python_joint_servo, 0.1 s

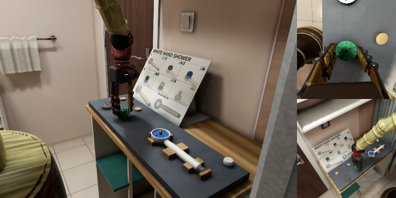R joints -31 22 33 90 0 35 -65, 519 297 69, 0 0 -100, 99 10 0, 55. Torso joints 272. Camera 134 -407 422, 55 75 -36, 81 -58 2
arm.servo_j([-0.543, 0.388, 0.574, 1.563, 0.005, 0.609, -1.132])
arm.gripper.move(0.055)
torso.move(0.272)

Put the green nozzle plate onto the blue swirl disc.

arm.servo_j([-0.477, 0.322, 0.569, 1.613, 0.003, 0.638, -1.121])
arm.gripper.move(0.050)
